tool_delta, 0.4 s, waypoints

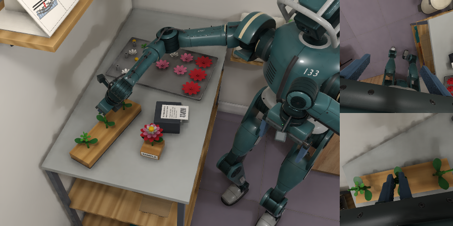R -270 1035 905, -48 83 30, 52 0 85, 12. L 307 797 561, 0 100 0, -69 0 73, 110. Base. Camera 1197, 0 76 65, 100 0 0

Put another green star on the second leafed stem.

R494500509500500500488 L500500500 B500500500
